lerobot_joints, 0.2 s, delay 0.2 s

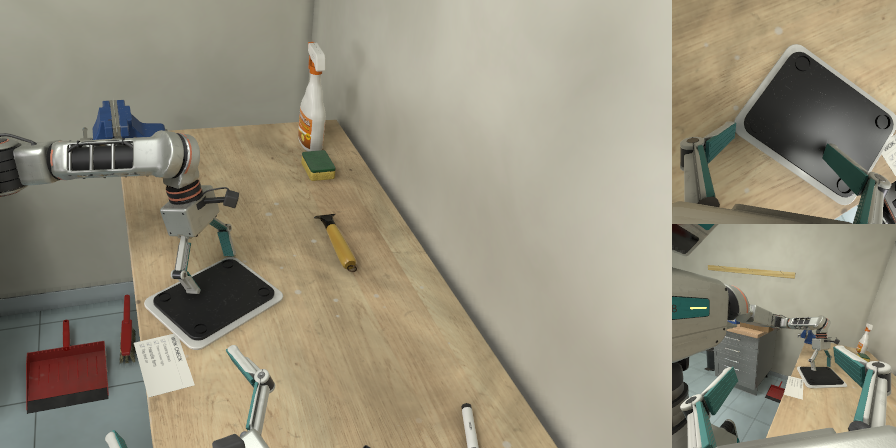R joints 46 24 -18 109 -90 96 -90, 449 -52 1149, -28 96 -7, 89 29 35, 144. L joints 51 66 -40 102 113 -105 -157, 567 437 891, 22 -19 -96, -62 -78 2, 141. Torso joints 254. Camera 417 -552 1753, 30 75 -58, 95 -31 9
{"right_j1.pos": 45.6, "right_j2.pos": 23.9, "right_j3.pos": -18.0, "right_j4.pos": 108.9, "right_j5.pos": -89.7, "right_j6.pos": 95.7, "right_j7.pos": -89.9, "right_grip.pos": 100, "left_j1.pos": 51.5, "left_j2.pos": 65.6, "left_j3.pos": -39.7, "left_j4.pos": 101.9, "left_j5.pos": 113.4, "left_j6.pos": -105.2, "left_j7.pos": -157.3, "left_grip.pos": 98, "t1.pos": 253.8}

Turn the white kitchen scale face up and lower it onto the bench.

{"right_j1.pos": 45.7, "right_j2.pos": 23.9, "right_j3.pos": -18.0, "right_j4.pos": 108.9, "right_j5.pos": -89.8, "right_j6.pos": 95.6, "right_j7.pos": -89.8, "right_grip.pos": 100, "left_j1.pos": 44.9, "left_j2.pos": 75.4, "left_j3.pos": -37.6, "left_j4.pos": 107.4, "left_j5.pos": 114.9, "left_j6.pos": -100.2, "left_j7.pos": -161.9, "left_grip.pos": 97, "t1.pos": 253.5}
